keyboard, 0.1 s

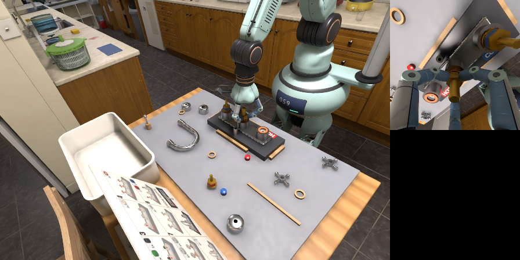R 125 518 633, 0 100 -1, 65 1 76, 20, tips 0 -19 132, 16 7 132, -16 9 132. Base. Camera 1472, -8 66 75, 99 12 0

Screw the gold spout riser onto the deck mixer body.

> q1 z5 thumb 0 -3 0 index 2 1 0 middle -2 1 0
